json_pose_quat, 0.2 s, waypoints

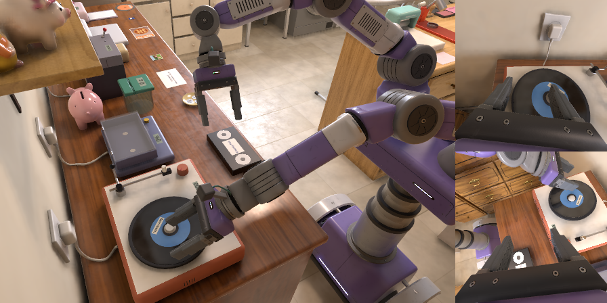R 578 -238 234, 9 59 -80, 99 -15 0, 73. L 780 -49 122, 82 -17 -54, -22 -97 -3, 71. Camera 860 302 706, -35 -63 -69, -89 46 3
{"right": {"position": [0.578, -0.238, 0.234], "rotation": [0.207, -0.721, -0.616, -0.239], "gripper": 0.073}, "left": {"position": [0.780, -0.049, 0.122], "rotation": [0.041, 0.872, -0.104, 0.476], "gripper": 0.071}}

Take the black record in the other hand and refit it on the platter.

{"right": {"rotation": [0.208, -0.719, -0.619, -0.238]}, "left": {"position": [0.719, -0.035, 0.170], "rotation": [0.041, 0.873, -0.104, 0.475]}}
